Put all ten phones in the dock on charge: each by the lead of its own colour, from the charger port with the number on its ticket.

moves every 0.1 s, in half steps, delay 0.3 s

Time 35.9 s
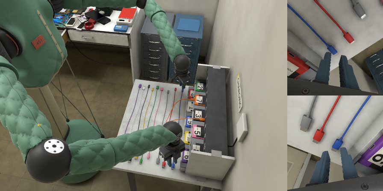C549 R528760368505598479588506548021e431641321 L553760493513598513455494589017e492669596

R500494503495536497500 L500494500503466495500
R498496504495536497500 L497498500503466495500
R500492503493536495500 L499492498503464495500
R500492503493536495500 L499492498503464495500
R500494503495532497500 L499494498503466495500
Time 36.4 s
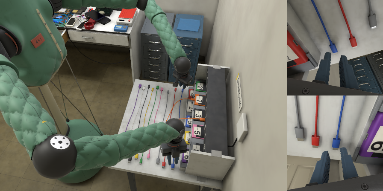C549 R528759369501596473599504515021e434642324 L553760492512597520429495570017e493670592

R498494504497526497500 L499494498505466493500
R498494504499516498500 L496494498505466493500
R498496501 L496494498503466495500
L499494498501468494500
L499494498502474496500
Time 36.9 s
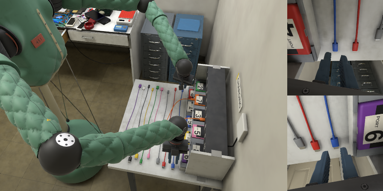C549 R528758369495595470599500486021e437643326 L553758492510596527410497543017e494671588

L497496500502486499500
hold
hold
L498496501
R498498501 L498498501
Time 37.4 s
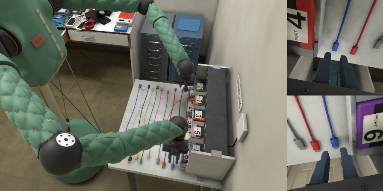C549 R528758369495595470599500485021e437643326 L553758491506595530402499522017e494673585

R498510501 L500510500499502498500
R498522501500502500500 L500524500
R499528498500504500500 L501530502500502500500
R500526500 L501526502
R498520501 L497520500
R497514503 L497514500
R497510503 L498510501
